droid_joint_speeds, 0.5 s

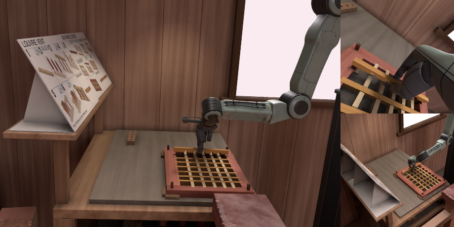R joints -8 8 86 -43 -102 98, 517 -91 81, -1 -12 -99, -11 -99 12, 0, tips 19 41 149, 22 68 151, 8 53 85, -14 49 76. Torso joints 772. Base. Camera 764 1267 592, -8 -96 -26, -100 7 5

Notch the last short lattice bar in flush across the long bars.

[0.06, 0.03, -0.07, 0.09, 0.01, -0.02, 1.00, 0.000, 0.000, 0.000, 0.000, 0.000, 0.000, 0.000, 0.000, 0.000, 0.000, 0.000, 0.000, 0.000, 0.000, 0.000, 0.000]
